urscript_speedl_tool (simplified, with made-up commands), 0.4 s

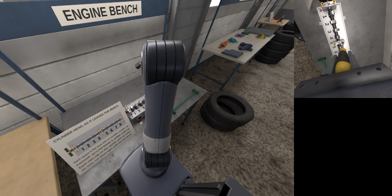R 7 435 572, -10 99 13, -68 -16 72, 33. Base. Head -40 48. Camera 778, 0 74 67, 100 0 0

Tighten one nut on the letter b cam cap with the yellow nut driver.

speedl(in_tool([-0.002, 0.004, 0.006, 0.00, 0.00, 0.00]), a=5)
rq_move(254)
set_base([0.000, 0.000, 0.000])
set_head([0.00, 0.00])
